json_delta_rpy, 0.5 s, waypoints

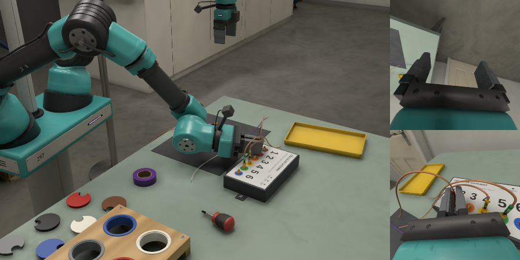R 826 -33 63, 94 31 -12, 31 -95 -1, 8. L 534 440 201, 0 0 -100, 0 100 0, 94. Camera 1148 -1066 684, -39 79 -47, 90 43 -2

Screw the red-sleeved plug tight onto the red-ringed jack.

{"right": {"position": {"x": 0.6, "y": 2.6, "z": 0.0}, "rotation": {"roll": -0.1, "pitch": -0.2, "yaw": -19.4}, "grip": 0.00}, "left": {"position": {"x": -0.4, "y": 0.8, "z": -0.1}}}
